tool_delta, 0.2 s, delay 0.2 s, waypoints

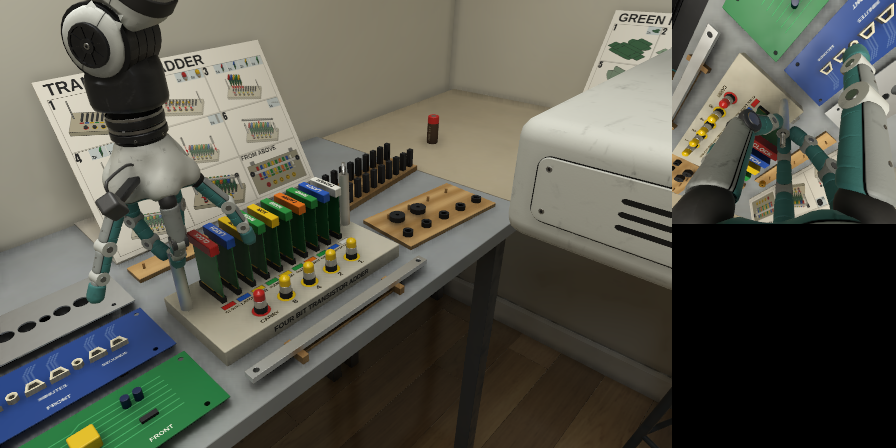R -214 328 513, 2 100 2, -56 -1 83, 13, tips 0 -15 147, 96 -31 142, 8 11 147, -8 12 147, -88 -29 145. Base. Camera 441, -2 50 86, 100 4 0

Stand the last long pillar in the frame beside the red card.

R499500480501501500516t500490500i507498495m506507500r494508499l488496494 B500500500
